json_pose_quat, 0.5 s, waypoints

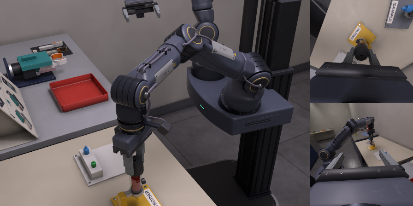R 365 -114 346, 11 98 -14, 99 -12 -6, 110. L 564 482 158, 0 -1 -100, 73 68 0, 42. Camera 710 1176 791, -24 -81 -53, -95 30 -2
{"right": {"position": [0.365, -0.114, 0.346], "rotation": [0.452, -0.576, -0.486, -0.477], "gripper": 0.110}, "left": {"position": [0.564, 0.482, 0.158], "rotation": [0.001, 0.398, 0.917, -0.003], "gripper": 0.042}}

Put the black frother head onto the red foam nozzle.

{"left": {"position": [0.565, 0.481, 0.138], "rotation": [0.002, 0.398, 0.917, 0.000], "gripper": 0.037}}
